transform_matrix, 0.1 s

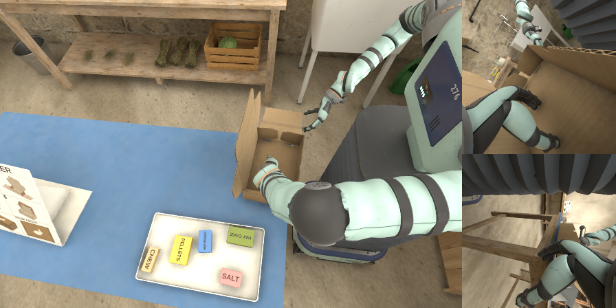R 281 -214 776, 71 1 -70, 5 100 6, 74, tips 13 -3 104, 18 83 105, 4 84 105. L 419 56 815, 15 -3 -99, 11 99 -1, 61, tips 13 -2 104, 17 -76 105, 3 -76 105. Base. Camera 440 425 1616, 13 -47 -87, -99 -14 -7
right matrix: -0.699 0.053 0.714 0.281 0.081 0.997 0.006 -0.214 -0.711 0.062 -0.700 0.776; gripper: 0.074; thumb: 0.013 -0.003 0.104; index: 0.018 0.083 0.105; middle: 0.004 0.084 0.105
left matrix: -0.982 0.110 0.153 0.419 0.108 0.994 -0.026 0.056 -0.155 -0.009 -0.988 0.815; gripper: 0.061; thumb: 0.013 -0.002 0.104; index: 0.017 -0.076 0.105; middle: 0.003 -0.076 0.105
base: 0.000 0.000 0.000

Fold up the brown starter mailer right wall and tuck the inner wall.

right matrix: -0.720 0.003 0.694 0.299 0.079 0.994 0.078 -0.211 -0.690 0.111 -0.716 0.796; gripper: 0.059; thumb: 0.013 0.002 0.104; index: 0.018 0.073 0.105; middle: 0.004 0.073 0.105
left matrix: -0.981 0.112 0.156 0.419 0.113 0.994 0.002 0.057 -0.155 0.019 -0.988 0.805; gripper: 0.063; thumb: 0.013 -0.002 0.105; index: 0.020 -0.080 0.106
